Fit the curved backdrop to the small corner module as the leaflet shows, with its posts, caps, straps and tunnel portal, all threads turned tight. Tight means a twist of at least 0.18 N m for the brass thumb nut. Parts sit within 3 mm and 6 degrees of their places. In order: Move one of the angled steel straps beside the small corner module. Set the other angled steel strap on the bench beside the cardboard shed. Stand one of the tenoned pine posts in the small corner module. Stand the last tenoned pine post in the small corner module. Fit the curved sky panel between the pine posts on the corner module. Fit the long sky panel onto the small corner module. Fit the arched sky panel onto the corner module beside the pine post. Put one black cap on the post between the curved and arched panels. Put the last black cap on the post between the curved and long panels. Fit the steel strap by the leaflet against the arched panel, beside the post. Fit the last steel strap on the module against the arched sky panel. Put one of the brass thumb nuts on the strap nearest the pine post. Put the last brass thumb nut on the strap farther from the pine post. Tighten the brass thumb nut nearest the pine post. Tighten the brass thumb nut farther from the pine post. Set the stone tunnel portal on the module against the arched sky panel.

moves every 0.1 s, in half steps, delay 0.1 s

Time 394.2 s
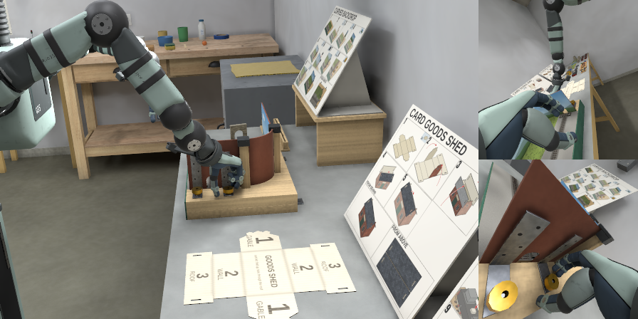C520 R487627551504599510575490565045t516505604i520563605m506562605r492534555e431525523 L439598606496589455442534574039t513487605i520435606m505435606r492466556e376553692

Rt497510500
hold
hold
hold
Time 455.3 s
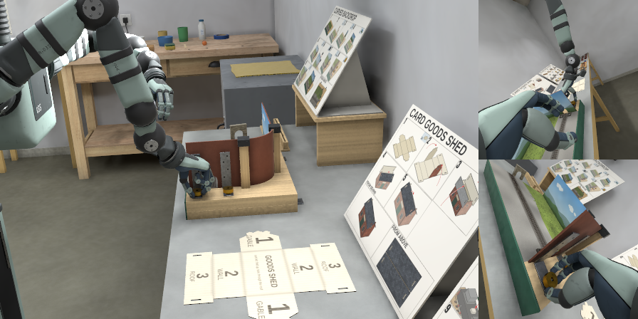C520 R468628550506599509587490548019t510522604i521557606m503550604r491536547e427517524 L439597605496589456442534574039t513487605i520435606m505435606r492466556e376553692

Rt502494500i500506500m500510500r500499502
Rt503492500i500506500m501513500r500498505
Ri500504500m501513500r501498505
Rt501498501m502506501r501498506
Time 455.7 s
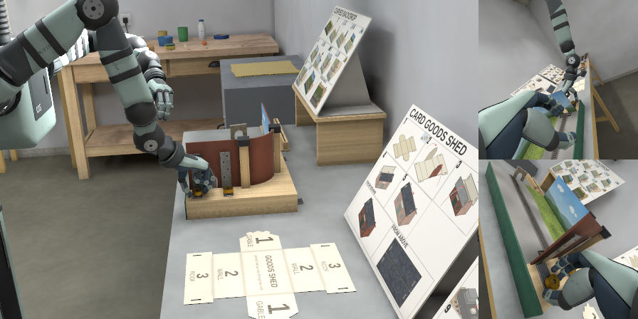C520 R468628551506599509587490548030t512517604i520562606m503558604r491535549e427517524 L439597606496589455442534574039t513487605i520435606m505435606r492466556e376553692

Rm502501501
Ri500499500m501498501r500500503
Rt500501500
Rt500501500
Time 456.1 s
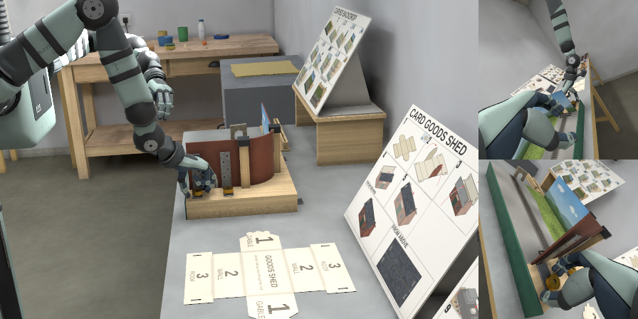C520 R468628551506599509587491548035t513515605i520563606m505563606r492534555e427517524 L439598606495589456442534574039t513487605i520435606m505435606r492466556e376553692

hold
hold
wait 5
R499496498499470498500
R499496498499440498500
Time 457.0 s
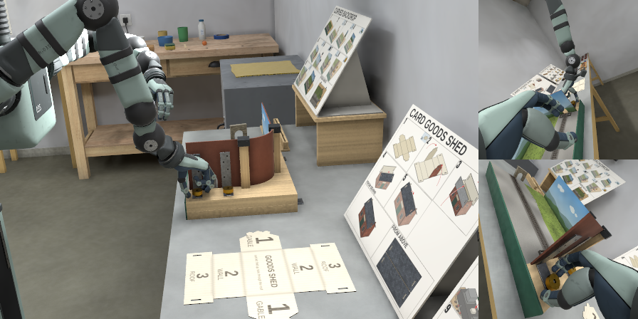C520 R467628551505599509586491551034t513516605i520562606m505563606r492534555e428517522 L439597606496589455442534574039t513487605i520435606m505435606r492466556e376553692

R500498494501432497500
R500500494502432499500
R499498498500432500500
R497498499500438500500
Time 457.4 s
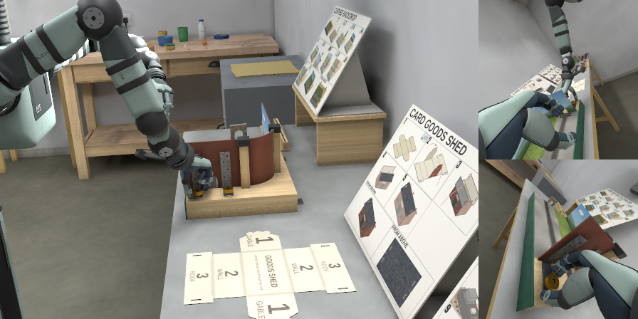C520 R468628551501599511549490586034t513516605i520562606m505563606r492534555e431523515 L439597605495589456442534574039t513487605i520435606m505435606r492466556e376553692

R497498499500462500500
R497500499500486500500
hold
Ri499501500
